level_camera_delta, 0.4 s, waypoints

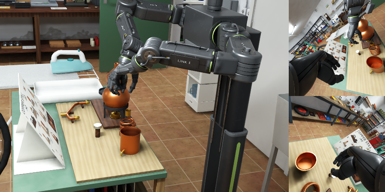R -68 601 1465, 10 99 9, -72 13 -68, 13, tips 13 28 103, 18 52 105, 3 55 105, -11 57 102, -24 58 92. L -36 497 1247, -7 100 6, 79 9 -60, 22, tips 13 -22 104, 18 -57 105, 3 -57 105, -11 -57 102, -23 -59 92. Base. Camera 856, 2 39 92, 100 -6 0

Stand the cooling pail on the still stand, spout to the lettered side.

R511607433504552494509t500494501i500504501m500502501r500500500 L500500500500500500501t500500500l500500500 B500500500
